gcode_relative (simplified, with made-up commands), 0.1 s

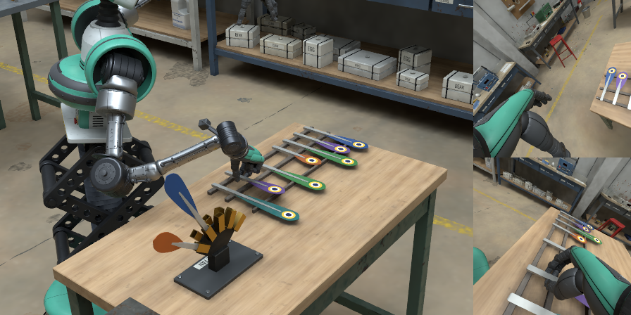R 332 -393 38, -13 20 -97, 85 53 0, 7, tips 15 37 124, 24 58 125, 6 59 125, -9 41 58, -21 38 54. L 528 17 351, 0 0 -100, -100 0 0, 96, tips 15 12 123, 21 -106 124, 4 -106 125, -13 -107 122, -28 -104 102. Base. Camera -138 -2014 1015, 24 85 -48, 95 -29 -4

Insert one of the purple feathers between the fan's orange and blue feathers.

T1 G91 G1 X-1.4 Y-7.8 Z12.2 A-2.9 B-3.0 C-0.6 S0.0
